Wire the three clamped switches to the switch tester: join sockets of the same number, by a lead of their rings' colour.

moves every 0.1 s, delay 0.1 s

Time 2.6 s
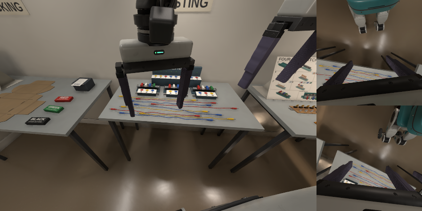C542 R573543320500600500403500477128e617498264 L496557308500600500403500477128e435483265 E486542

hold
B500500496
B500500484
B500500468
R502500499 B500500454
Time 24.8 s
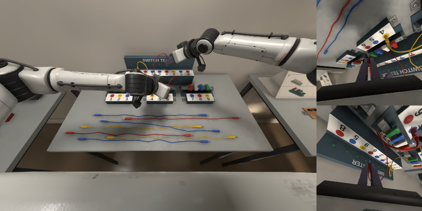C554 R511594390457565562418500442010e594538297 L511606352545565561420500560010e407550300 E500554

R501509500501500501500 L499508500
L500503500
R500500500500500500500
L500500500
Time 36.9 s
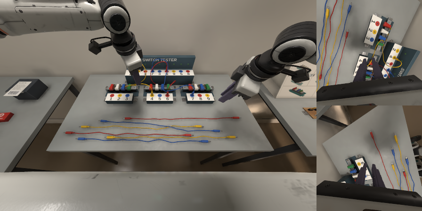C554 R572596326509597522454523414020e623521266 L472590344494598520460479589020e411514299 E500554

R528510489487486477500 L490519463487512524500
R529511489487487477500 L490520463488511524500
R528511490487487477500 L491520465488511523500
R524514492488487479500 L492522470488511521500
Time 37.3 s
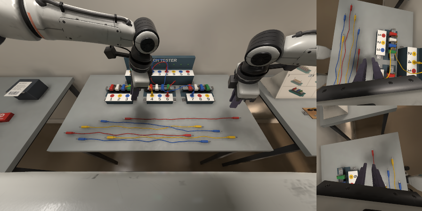C554 R585600321539592506480515403020e616519275 L468598327461592507483486598020e427516304 E500554

R519520494489489481500 L493525477490509518500
R513526496492491485500 L495530485493507514500e532521506
R507530498494493490500 L497532493495505511500e528522504
R503526499496496494500 L498526498496503507500
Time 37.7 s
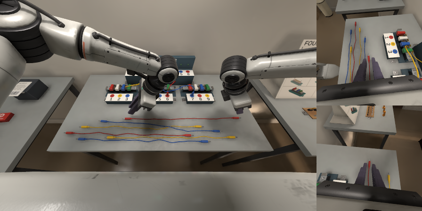C554 R592610318561580501498503400020e609523285 L465610319440580502498497600020e441525306 E500554

R501518500498498496500 L499517499497502503500
R499508501 L500508500499501501500
L500503500
R500500500
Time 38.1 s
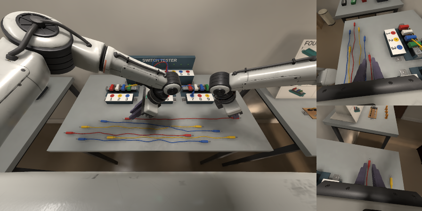C554 R592616318565576501501500400020e606526288 L465616318435576500501500600020e443529306 E500554

hold
R502502500 L499502501
R511513500500501500500 L490512502
R519523499 L481521503
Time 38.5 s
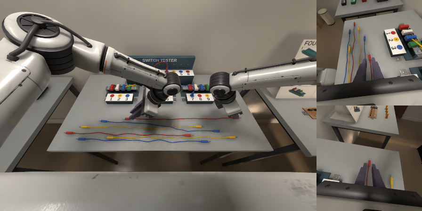C554 R593617318564577501501500400020e607527287 L464617319436577501501500600020e442530307 E500554

R515518500500501500500e508514495 L485517502
R507508500e506511496 L494508502
R504505500 L496505501
R504506500500500500480 L495506500500500500480
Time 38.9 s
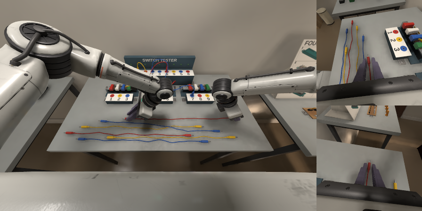C554 R599623318565576500500500400020e609532285 L459623320436577500501500600020e439533307 E500554

hold
R501502500
L500501500
hold
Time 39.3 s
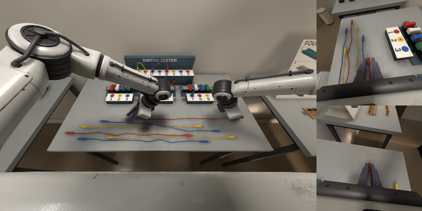C554 R599624318565576500500500400010e609532285 L458624319436577500501500600010e439533307 E500554

hold
R500501500 L500500501
R499496500 L502495501
R496488501500500501500 L505487501501499499500
R492476503503502504500 L510476504502498496500e498483499
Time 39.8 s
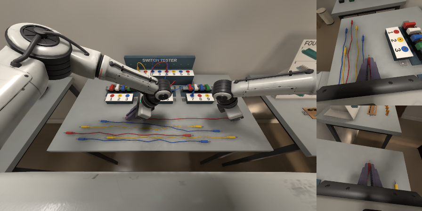C554 R599623318564576500500500400010e610531285 L458623319436577500501500600009e438531307 E500554

R488468505505505508500 L515468508504496492500e493474497
R486464510508509513500 L521463514507493487500
R485465514511512517500 L526463519509490482500
R482470516513514521500 L534463523511489478500
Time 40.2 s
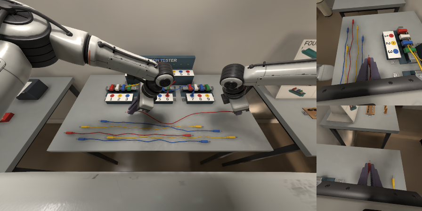C554 R594609321552585502489509401010e616525277 L466609324448586503492492599009e433520305 E500554

R479476517514514522500 L542465525512489477500
R477480518514514522500 L549466526512488477500
R475483517514514522500 L553466526512488477500e499487496
R474485517514514522500 L554467527512489477500e502489497
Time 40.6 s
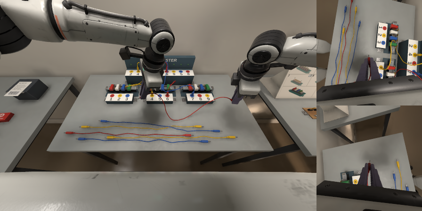C554 R585599329524596513463522410010e623525267 L485593335479597512470482594009e429514303 E500554

R475486517514514522500 L554469529512489477500e504493498
R476489518514513522500 L552477535511489478500e507500500
R477493518513513521500 L550484541511490478500
R478497518512512519500 L548492548511490479500
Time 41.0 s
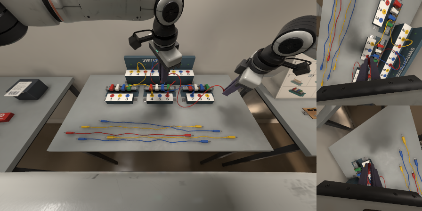C554 R574593337497595532438523425010e627528260 L508581349509596527448481584009e433514304 E500554

R479499518512512519500 L545498553511490480500
R479499518512512519500 L545500555511491480500e523519505
R480499518512511518500 L544501554511491480500e526521504
R482502517512511517500 L541502551511491481500e529524503
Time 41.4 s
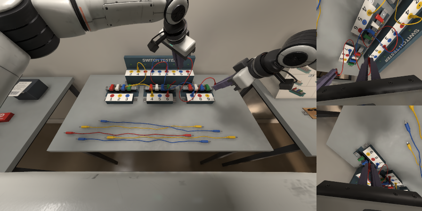C554 R565592345480584551420516442010e629532256 L529580371531585543432488572009e444522305 E500554

R484506515511510517500 L537506546510491483500e530525500
R488513511509508514500 L528515535508493486500e524523499
R493521507507506510500 L518524522507495490500e513523499
R496529503504504507500 L508531511505496493500e503521500
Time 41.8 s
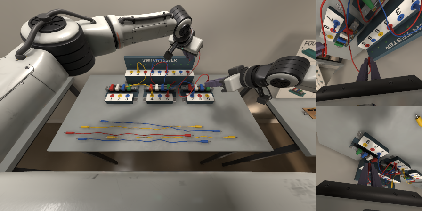C554 R559597351471569566411505455010e630537254 L543584388543570557422497563009e454533305 E500554

R498532501503503505500 L502533503503498495500
R500525501502502503500 L500527501502499497500
R500516500 L500518500501499498500
R500508500500501500500 L500509500
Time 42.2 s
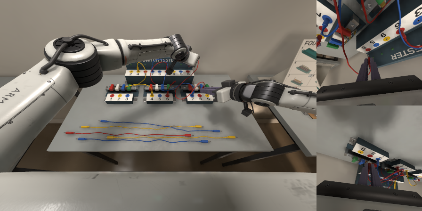C554 R558608351469565570409500459010e630541255 L544595390546564561420500560009e453539305 E500554

hold
hold
L500500499
hold
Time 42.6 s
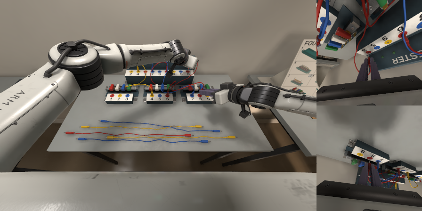C554 R558610351469565570409500460010e630542255 L544597390546564562420500560009e453540305 E500554

hold
hold
hold
hold
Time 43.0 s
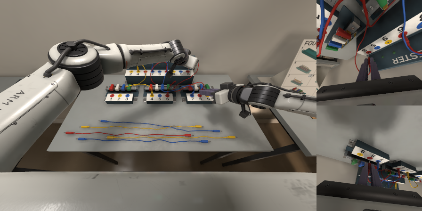C554 R558610351469565570409500460010e630542255 L544597390546564562420500560009e453540305 E500554

R501503500501500501500 L499504501
R502507499e500499500 L499508501501500500500
R502510499501500500500e499502501 L499511500
R500511500e499505502 L499512500
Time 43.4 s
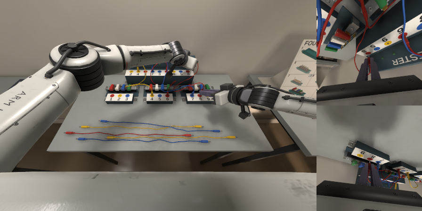C554 R558611351469564571409500460010e630542255 L544599390546564562420500560009e453541305 E500554

R501515499498500499500e497503506 L500515499498500501500
R502519498495501499500 L499519499497500503500
R502522497494501499500 L499522498496499503500
R503525495493501498500 L499525497495499503500
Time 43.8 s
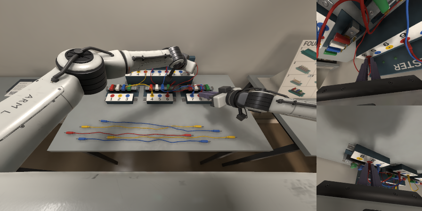C554 R559615352469564571408501460010e629543257 L544603391545564562420499560009e456544305 E500554

R503525495 L499523497
R503522496 L499523497495500504500
hold
hold
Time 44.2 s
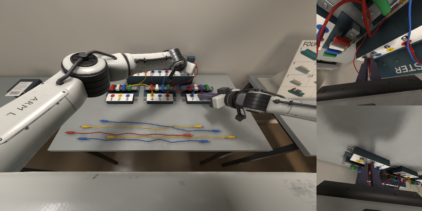C554 R559617352470565570408500460010e629544258 L544605391545565561419500559009e457545305 E500554

hold
hold
R501510499498500500510 L499510499499500501510
R500503500501499501500 L499503500501500499500
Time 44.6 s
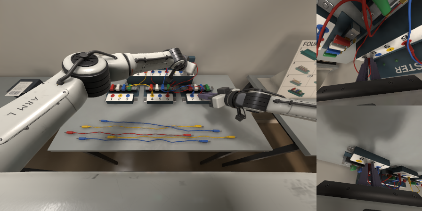C554 R559617352470565570408500460010e629544258 L544604391545564562419500559009e456545305 E500554

R500501501502499500500 L499501500
R500500500 L500500499
R502497496 L499497494
R504491490 L495491490500501501500
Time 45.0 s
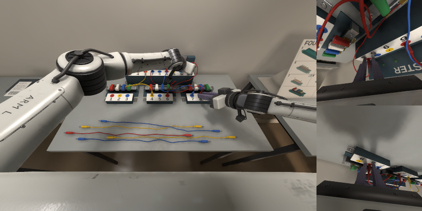C554 R559616350469564571409501459020e629544255 L543604389545564562419500559019e453543305 E500554

R508480483499499498500 L488480485500502502500
R511470477497497495500 L484471479498503505500
R512464474494495491500e505490483 L480464475495505510500e478459501
R511463472491492487500 L476463471493507514500
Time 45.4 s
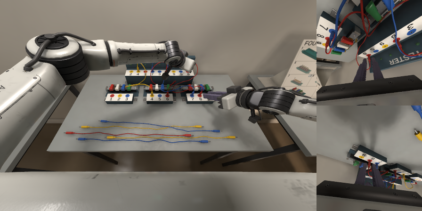C554 R563604342472569567410506456020e633539245 L537592381543569558422495563019e443531307 E500554

R507471471489489485500 L468473466491510518500
R502483472487488482500e497487509 L460486462490511520500
R498495474486487480500e494484524 L453499459490512522500
R497502476486487480500e491484531 L447507457490512523500
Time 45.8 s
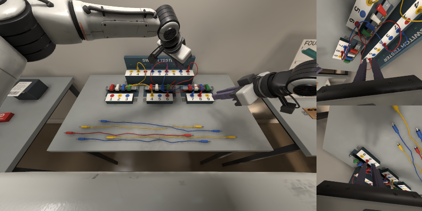C554 R564596329481586548423517439020e632534247 L520585366528585543436483575019e433519305 E500554

R498505476486488479500e488486536 L445511456489512523500
R498504476486488479500 L444511456489512523500
R498505477487488480500 L443511457489512522500
R498506479487488481500 L442512459489511522500e484490494
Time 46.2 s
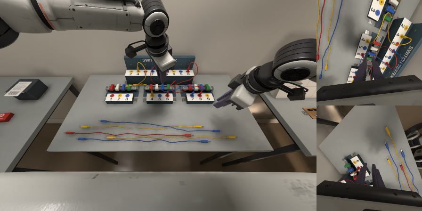C554 R563597319502596528442524422020e626528262 L496589347505596527458477588019e423513302 E500554

R498508480487488481500 L441514463489511522500e486491494
R498510481488489481500 L441516466490511521500e486495495
R498512482488489482500 L440518467490510521500e485498495
R497512483488489483500 L439517468490510520500e486499495
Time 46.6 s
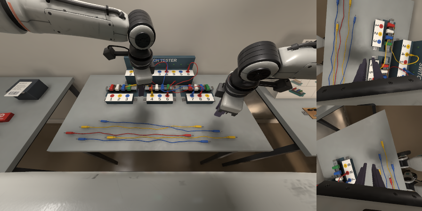C554 R562602310526596512464521409020e615523279 L471596332478596516479480596019e416511300 E500554

R498512483488490483500 L439517469490510520500
R498511484489490483500 L440517469491510520500
R498512485489490483500 L445519472491510520500
R498514487489490484500 L452521476492510518500e499507502
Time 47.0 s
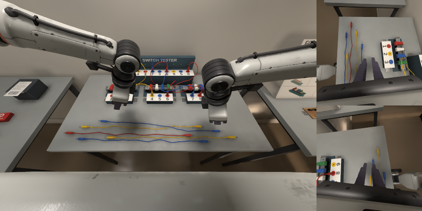C554 R561607303549587501483511402020e599524293 L445603320453588509499489599019e410512298 E500554

R499518491491491487500 L466525483493508516500
R501521495493493489500 L480527490494506513500
R501518498495495493500 L491523496496504509500
R501513500497497496500 L497517499497503505500
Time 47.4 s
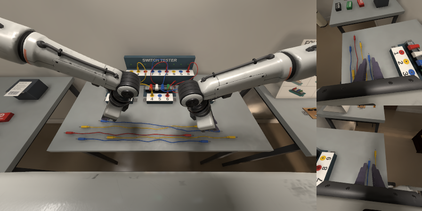C554 R561614301563578498495501400020e586530300 L435614314438578508510498599019e415518302 E500554

R500506500499499498500 L500509500
R500502500
hold
hold
R511513499e506502498 L490512501
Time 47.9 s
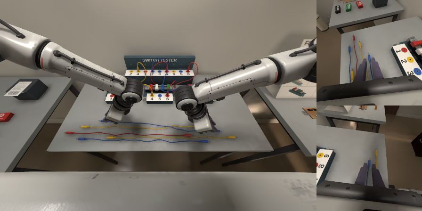C554 R561616301564577498496500400020e585531300 L435616315436577507511500599019e417520303 E500554

R520524499 L480524502e487516499
R518522499 L482522501e486520499
R510513500499500500480 L490513501500500500481e490515499
R504505500 L496505501e497508500
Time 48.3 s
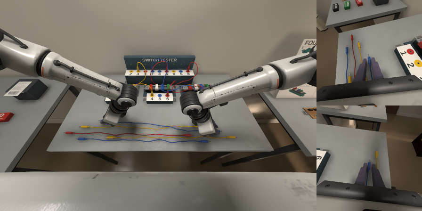C554 R568624300564577497496500400020e589535299 L428624315436577507511500599019e412527302 E500554

Le500503500
hold
hold
hold
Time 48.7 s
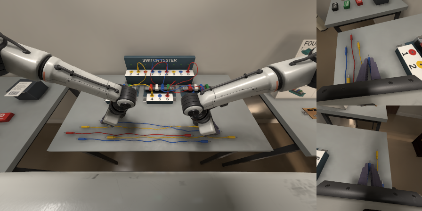C554 R568624301564576497496500400010e589534299 L428624315436577507511500599010e412527303 E500554

L500500500
R499496499 L502495499
R496489500500501501500 L504487500501499500500
R491477506502502504500 L507476503502497497500
R487468512504504507500 L510469505504495493500
